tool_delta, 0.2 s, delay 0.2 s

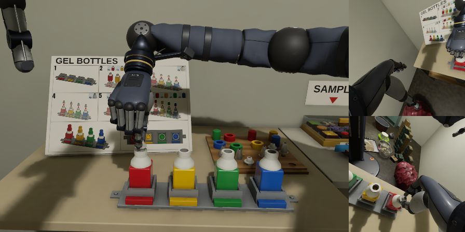R -66 216 506, 0 100 0, -13 0 -99, 4, tips 15 32 124, 16 59 126, 6 44 70, -10 40 63, -21 40 57. L -179 29 285, 0 100 0, 75 0 -66, 96, tips 15 12 123, 21 -106 124, 4 -106 125, -13 -107 122, -28 -104 102. Base. Camera 351, 1 31 95, 100 -2 0

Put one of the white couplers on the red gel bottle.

R500500507500500500498t500501500i500499500m500500500r500500500l500500500 L500500500 B500500500
